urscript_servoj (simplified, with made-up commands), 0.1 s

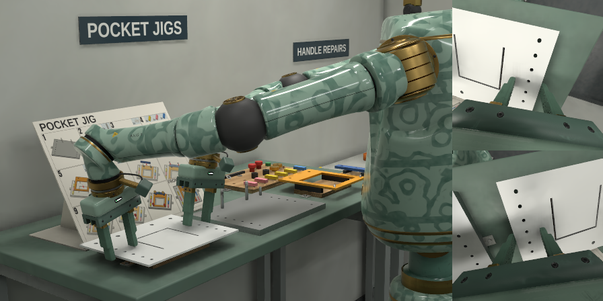R joints 80 -13 -94 53 101 -82 111, 496 145 42, 7 19 -98, 35 92 20, 50. L joints 77 39 -79 49 122 -99 17, 575 355 41, -7 -19 -98, 34 92 -21, 50. Torso joints 362. Base. Camera -39 1518 479, 31 -93 -19, -95 -32 -2
right: servoj([1.3967, -0.2241, -1.6328, 0.9181, 1.7698, -1.4247, 1.9351])
right: rq_move(139)
left: servoj([1.3447, 0.6725, -1.3800, 0.8466, 2.1230, -1.7206, 0.2993])
left: rq_move(138)
set_torso([0.362])
set_base([0.000, 0.000, 0.0000])

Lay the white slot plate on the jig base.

right: servoj([1.3955, -0.2376, -1.6300, 0.8976, 1.7701, -1.4229, 1.9267])
right: rq_move(140)
left: servoj([1.3435, 0.6753, -1.3806, 0.8593, 2.1232, -1.7186, 0.3071])
left: rq_move(139)
set_base([0.000, 0.000, 0.0001])
